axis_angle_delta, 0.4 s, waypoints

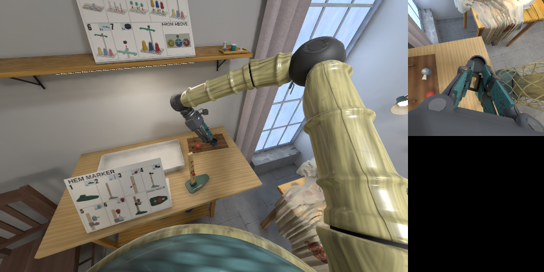R 667 37 324, -8 -57 -82, -99 16 -1, 20. Camera 134 7 818, 73 7 -67, 9 -100 0

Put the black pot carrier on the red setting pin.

position: -3.9 2.7 3.3; rotation: 0.00 0.02 1.00 25.6; gripper: 0.0
